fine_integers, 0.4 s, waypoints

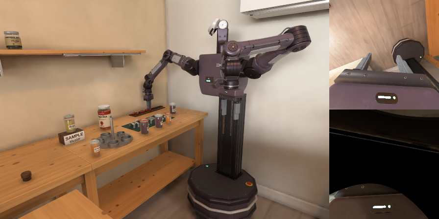R 82 -749 38, 0 0 -100, -94 -35 0, 20. L 447 287 233, -1 0 -100, -38 -93 0, 73. Base. Camera 1263 727 494, -66 -71 -25, -72 69 -3
8222,-74876,3848,-25808,17909,75,2001,44704,28694,23343,-30797,6058,108,7273,0,0,0

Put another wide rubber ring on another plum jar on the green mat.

8238,-74764,2908,-25894,17801,35,2001,44716,28728,23317,-30814,6063,104,7273,44,16,6
